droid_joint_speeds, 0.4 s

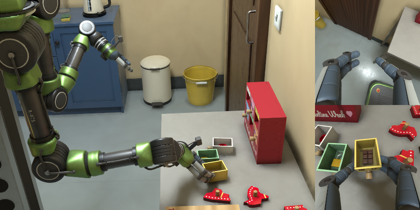R joints 7 -4 102 50 -70 58, 587 -192 40, 69 2 -72, 3 -100 1, 50, tips 0 -33 145, 12 34 146, -12 34 146. L joints 55 -11 139 63 -115 67, 384 395 198, 63 13 -76, 21 -98 0, 36, tips 0 27 146, 12 -26 147, -12 -26 147. Torso joints 586. Base. Camera 309 -1229 920, 10 86 -50, 99 -15 -6

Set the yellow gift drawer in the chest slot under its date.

[-0.22, 0.15, 0.24, -0.24, -0.02, 0.54, 0.72, 0.000, -0.003, 0.000, 0.000, 0.000, 0.000, 0.000, 0.000, 0.000, 0.00, 0.00, 0.00, 0.00, 0.00, 0.00, 0.71, 0.000, 0.000, 0.000, 0.000, 0.000, 0.000, 0.000, 0.000, 0.000, 0.000, 0.000, 0.000, 0.000]
